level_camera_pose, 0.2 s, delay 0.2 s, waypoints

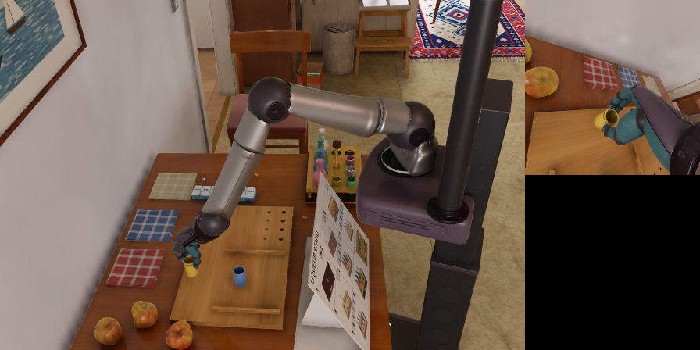R -276 1087 1041, 0 100 0, -75 0 66, 26, tips 15 26 124, 23 69 125, 6 67 125, -10 41 57, -22 41 52. Base. Camera 1200, -4 61 79, 100 7 0
R431772510500600500425500566026t500500500i500500500m500500500r500500500l500500500 B500500500

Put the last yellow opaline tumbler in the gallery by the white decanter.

R435757516500600500424500566012t501509498i499495499m500496499
